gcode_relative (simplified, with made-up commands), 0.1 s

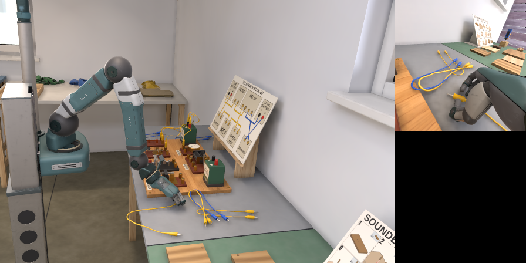R 465 -284 8, 50 14 -85, 29 -96 2, 12, tips 17 28 106, 18 66 108, 7 43 74. Base. Camera 0 -1443 755, 39 86 -33, 92 -39 7

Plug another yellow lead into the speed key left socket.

G91 G1 X0.5 Y0.2 Z-2.9 A0.0 B0.0 C0.0 S11.8
